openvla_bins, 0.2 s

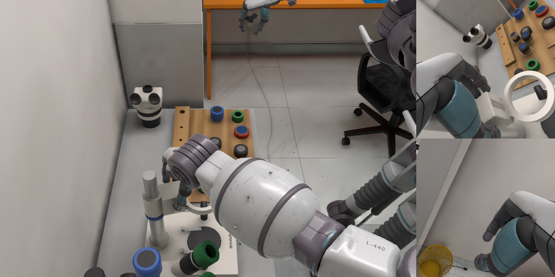R 166 -436 1636, -17 68 71, -97 -24 -1, 15, tips 22 33 154, 23 83 155, 9 55 93. L -82 128 1023, -22 74 64, 26 68 -69, 66, tips 22 -15 153, 34 -101 155, 9 -101 155. Base. Camera 1893, 0 -71 -70

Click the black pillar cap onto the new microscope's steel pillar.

128 128 128 128 128 128 32 128 128 128 128 128 128 128 128 128 129 126 126 128 128 128 141 128 128 128 128 128 128 128 128 128 128 128 128
